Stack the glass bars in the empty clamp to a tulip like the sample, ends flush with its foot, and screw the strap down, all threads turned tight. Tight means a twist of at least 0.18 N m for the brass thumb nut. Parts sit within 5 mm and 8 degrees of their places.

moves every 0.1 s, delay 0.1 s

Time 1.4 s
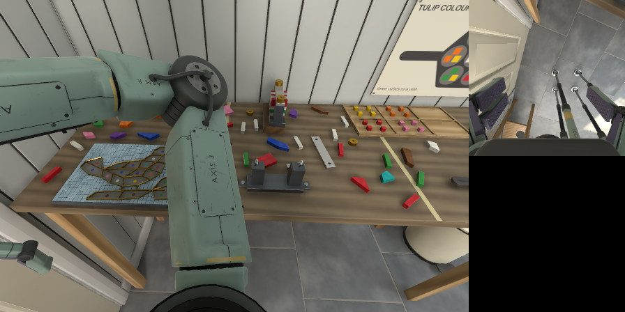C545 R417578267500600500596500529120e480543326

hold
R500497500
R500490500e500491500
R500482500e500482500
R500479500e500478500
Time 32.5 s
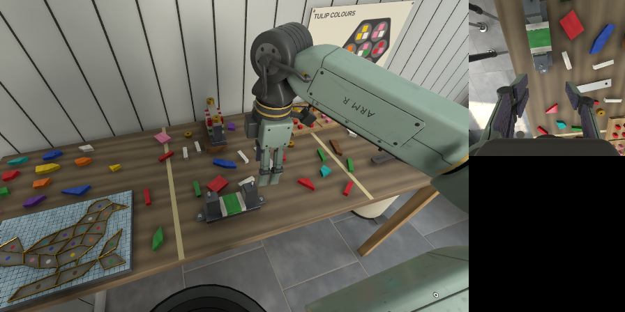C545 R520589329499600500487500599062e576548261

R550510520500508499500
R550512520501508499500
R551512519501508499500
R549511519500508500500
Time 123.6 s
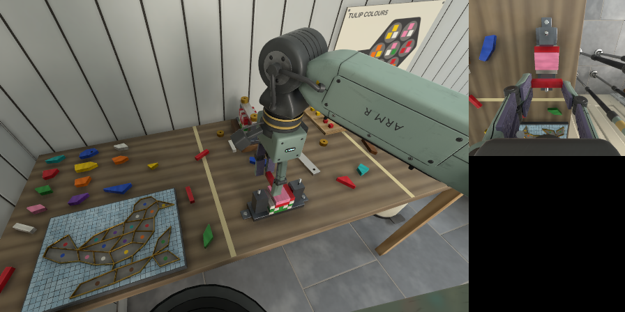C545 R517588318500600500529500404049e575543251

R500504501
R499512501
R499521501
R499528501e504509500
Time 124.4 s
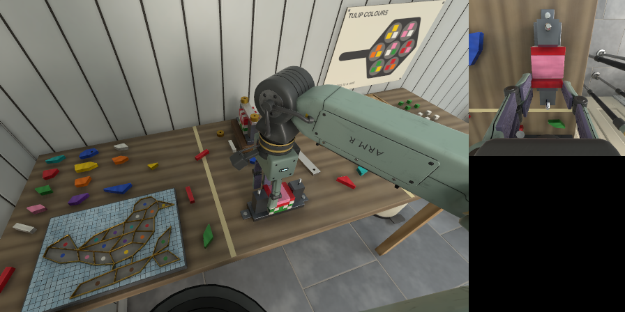C545 R517602319500600500529500404049e577548252

R501503499
hold
hold
R500501500500500500510
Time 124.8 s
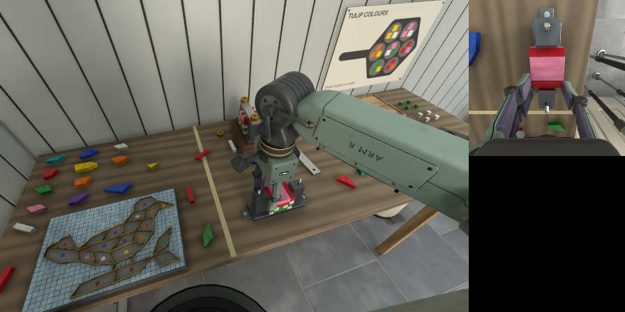C545 R517602318500600500529500404049e577548251

hold
R500500500
hold
R500498500
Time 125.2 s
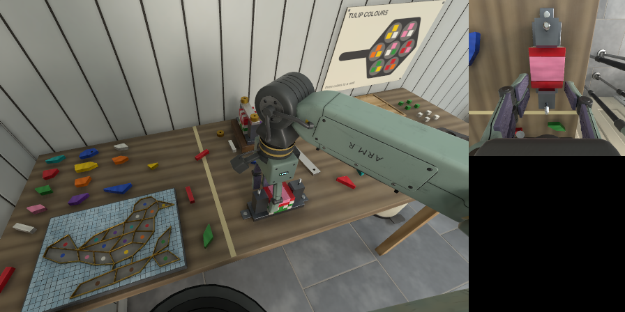C545 R517603318500600500529500404059e577548251

R500493500
R499484500
R499469501
R497460504500502500503
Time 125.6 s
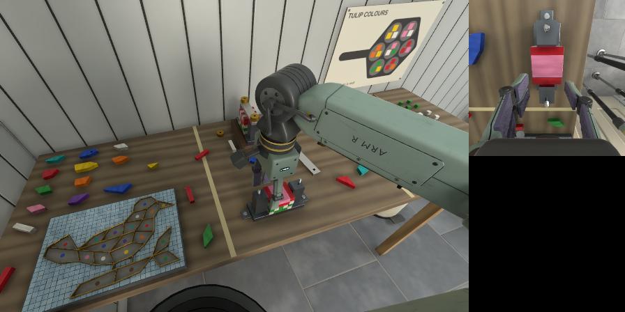C545 R517596318500600500529500404059e576546251

R486468516500509500503e490484523
R474485528500517500500e488491543
R466500537500522500500e486500557
R464508538500524500497e482498554
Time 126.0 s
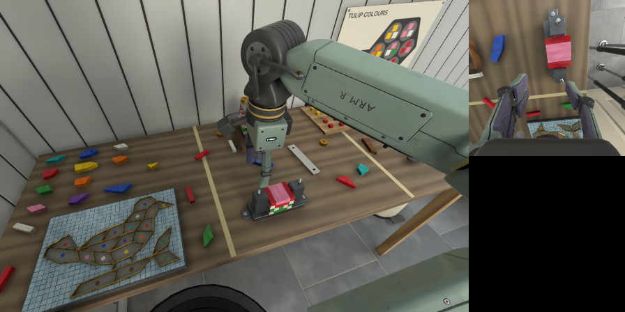C545 R508587329500600500509500400062e572541266

R464513538500524501500e480502552
R465515538501523500500e479506549
R465517537501522500500e476503545
R465517537501523500500e474507544
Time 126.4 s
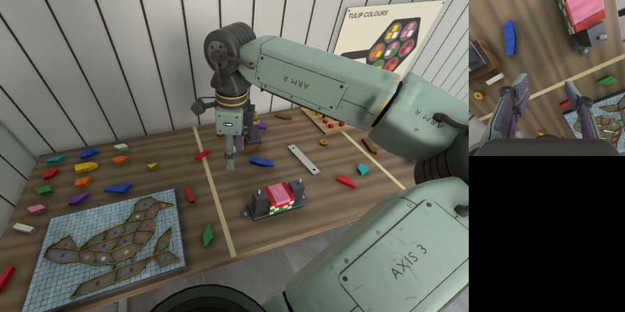C545 R493593344500600499475499403059e562542288

R465517538501524501500e473514544
R465518538501523501503
R467517536501522500500
R469515534501521500500
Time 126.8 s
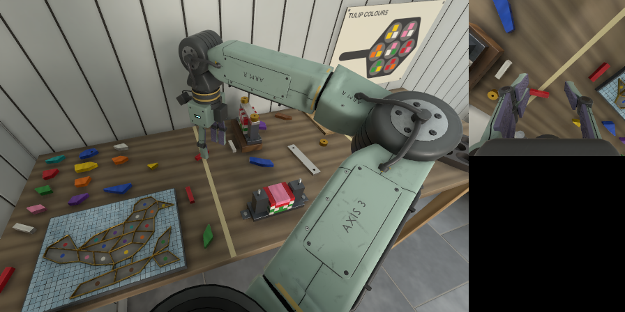C545 R480599358500600499448499415061e553546301

R477512526501516500500
R485508517501510500500
R493504508501505501500
hold
